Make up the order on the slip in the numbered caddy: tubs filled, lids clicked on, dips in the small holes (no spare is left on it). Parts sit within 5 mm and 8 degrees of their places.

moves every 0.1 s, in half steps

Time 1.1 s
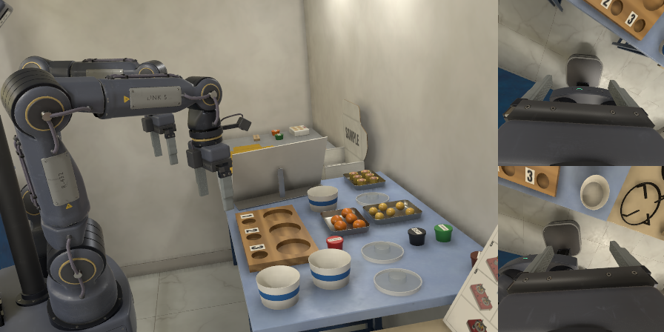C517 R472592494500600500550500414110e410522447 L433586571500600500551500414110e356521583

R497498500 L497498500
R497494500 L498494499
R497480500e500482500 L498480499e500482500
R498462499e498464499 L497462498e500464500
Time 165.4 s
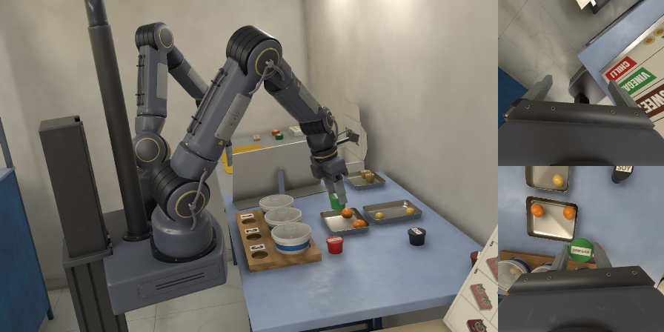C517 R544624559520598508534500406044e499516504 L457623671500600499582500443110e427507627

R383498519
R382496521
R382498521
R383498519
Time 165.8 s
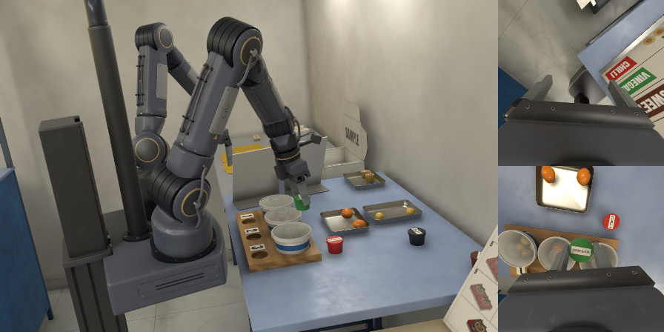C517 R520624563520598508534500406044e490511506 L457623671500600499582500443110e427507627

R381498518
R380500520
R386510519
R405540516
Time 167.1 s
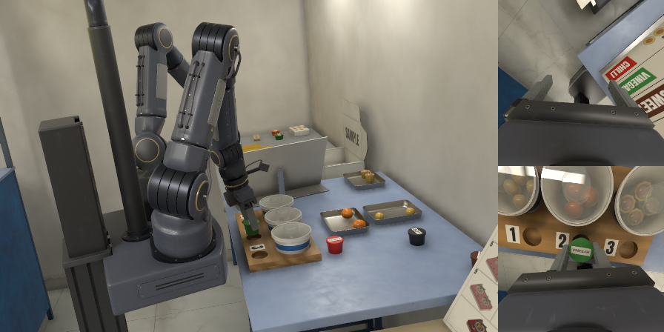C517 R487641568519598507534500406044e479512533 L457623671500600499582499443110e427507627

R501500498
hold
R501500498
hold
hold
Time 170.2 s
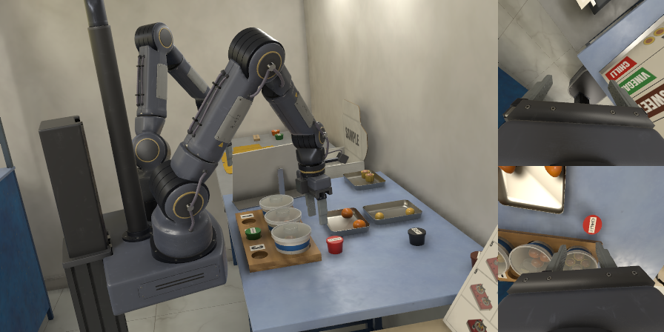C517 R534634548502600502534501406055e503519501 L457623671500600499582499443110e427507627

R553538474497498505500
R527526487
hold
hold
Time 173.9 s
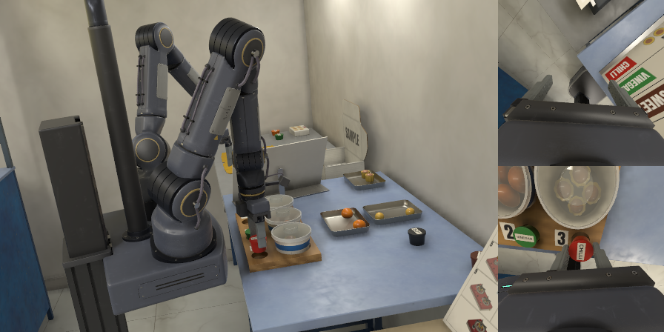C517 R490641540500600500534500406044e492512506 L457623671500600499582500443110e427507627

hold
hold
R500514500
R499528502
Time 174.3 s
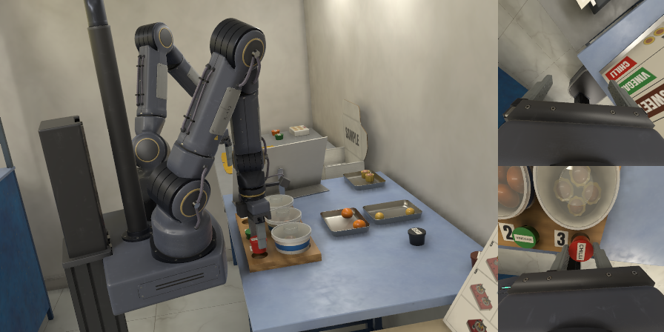C517 R490642540500600500534500406044e493513507 L457623671500600499582499443110e427507627

R497536500
R498530499500500500510
R498518496500500500508
R500506497
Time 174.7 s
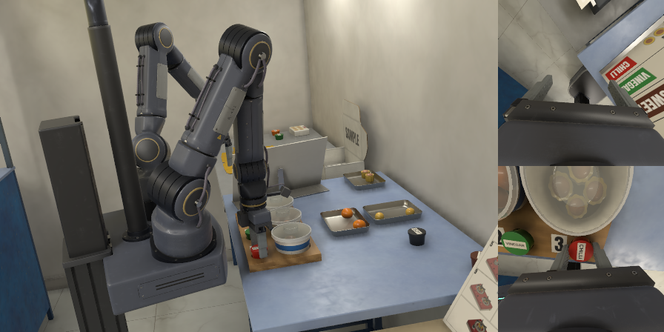C517 R490649540500600500535500406044e496516516 L457623671500600499582499443110e427507627

hold
hold
hold
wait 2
R500464500503502500500
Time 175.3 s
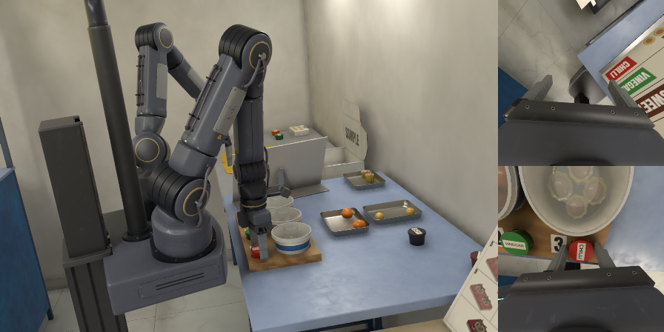C517 R490649540500600500535500406052e496516516 L457623671500600499582499443110e427507627

R503430500503502500503
R521408491
R543414484501500498500
R575442477501502498500
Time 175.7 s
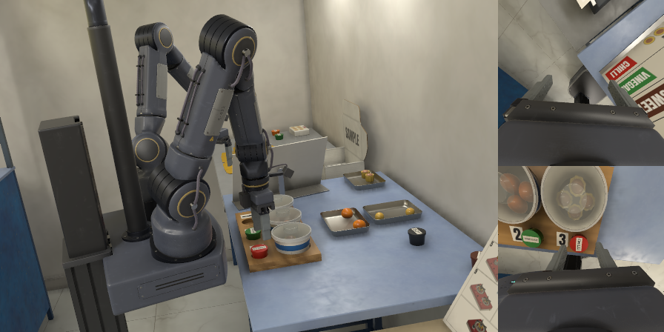C517 R495633539501600501533501406055e487510494 L457623671500600499582499443110e427507627

R600478473501502496500
R615500467501502496500
R615506467502502494500
R612508467500502493500
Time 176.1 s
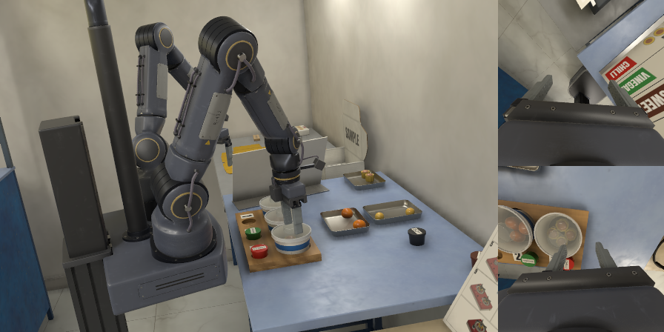C517 R517631533503600502532501405055e489512489 L457623671500600499582499443110e427507627

R617508468500502493500
R615508467502502494500
R618508466502502494500
R614508468500502493500
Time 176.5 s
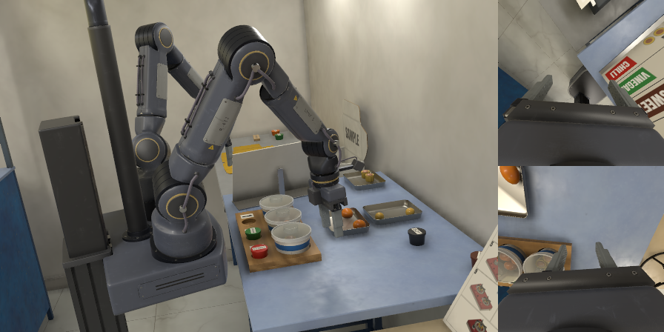C517 R541633527507600503531501405055e498517487 L457623671500600499582499443110e427507627

R613508470500502493500
R614508468502502494500
R615508467502502494500e551548487
R614506468502502494500
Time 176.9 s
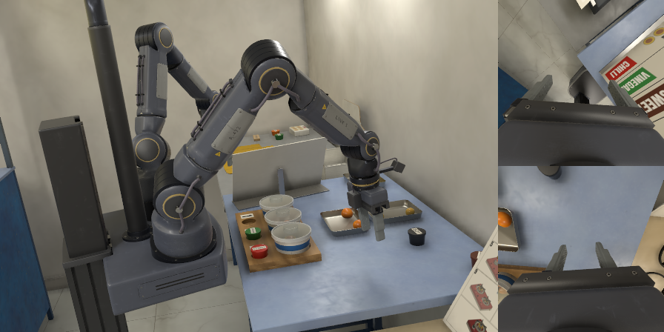C517 R564634521511599504530501404055e507526486 L457623671500600499582499443110e427507627

R613506470502504494500
R615508469502504494500
R613508470500502493500
R613506470501502491500
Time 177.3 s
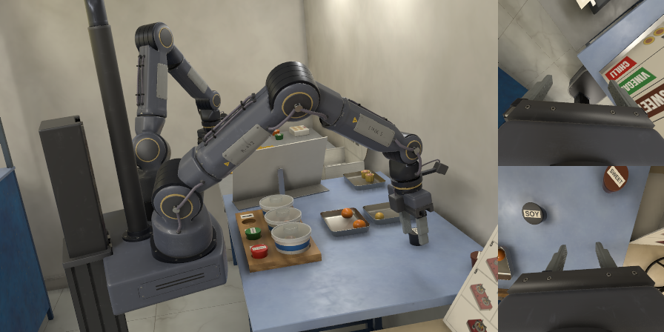C517 R588636514514599505528500404055e518537485 L457623671500600500582499443110e427507627

R613506470503502492500
R615506469502502494500
R611508469502502494500
R593504476502502494500
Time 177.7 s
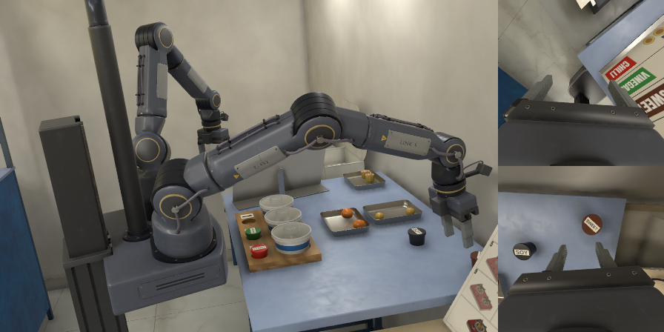C517 R611638508518598506527501404055e528555488 L457623671500600500582500443110e427507627

R571504480
R539500491
R514498498500500497500
hold
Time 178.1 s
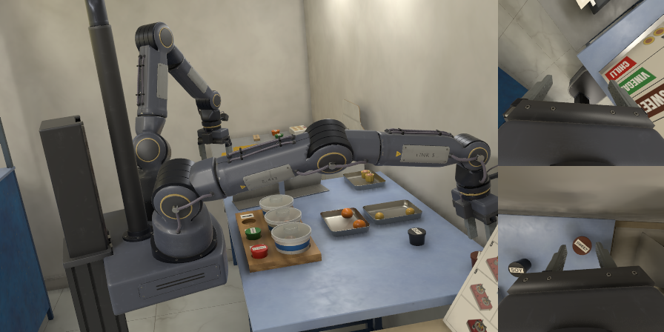C517 R621639506519598506526501403055e533567493 L457623671500600500582500443110e427507627

hold
hold
hold
R496498499
R494498501
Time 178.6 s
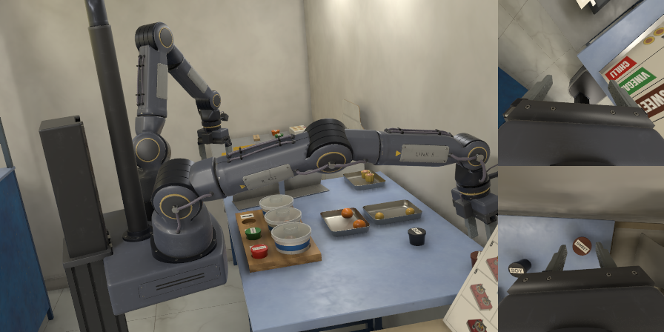C517 R621639506520598506526501403055e533567493 L457623671500600500582500443110e427507627

hold
hold
hold
R495522497
R492544494498502499500
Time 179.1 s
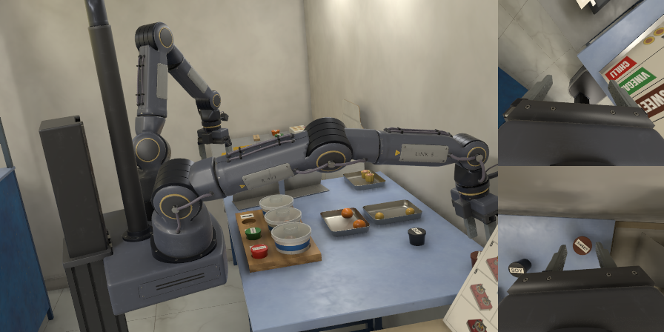C517 R621640506520598506526501403055e532567493 L457623671500600500582500443110e427507627

R492558494
R496546499
R497528500
R498508499
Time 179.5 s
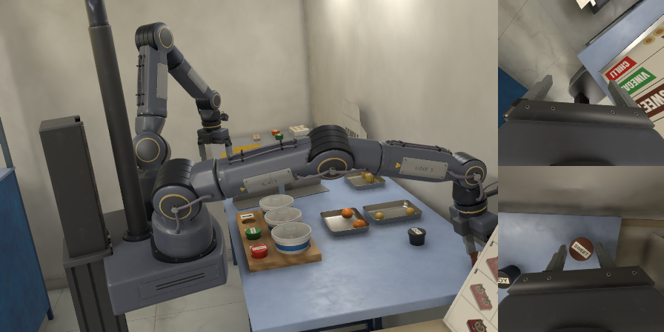C517 R620649505520598505525500403055e533570492 L457623671500600500582500443110e427507627

hold
R497498500500500500485
R497498500
hold
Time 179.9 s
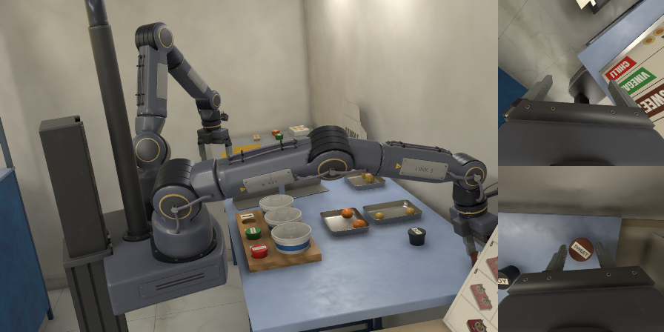C517 R620650505520598505525500403055e533571492 L457623671500600500582500443110e427507627

hold
hold
hold
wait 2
R497464500501498498500
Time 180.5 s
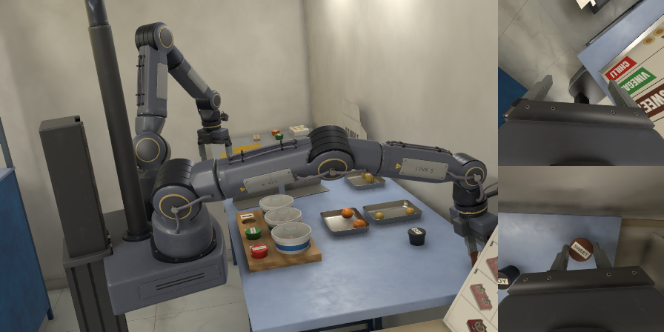C517 R620650505520598505525500403044e533571492 L457623671500600500582500443110e427507627

R493430503
R479402512500498500500
R461404524
R440416539500498500500e462404485
